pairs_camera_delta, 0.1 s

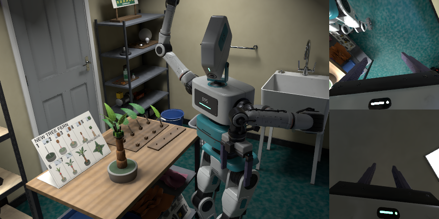R 112 -855 1712, 25 -85 -46, -14 -50 86, 61. L 285 263 1287, 4 91 41, 49 34 -80, 128. Base. Camera 1069, -4 -91 -41

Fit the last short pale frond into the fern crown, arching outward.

R: position x=+15 y=-9 z=+51 rotation rx=-6.1 ry=-2.8 rz=+1.2 | L: position x=+0 y=+0 z=+0 | base forward=+0 left=+0 turn_left=+0.0
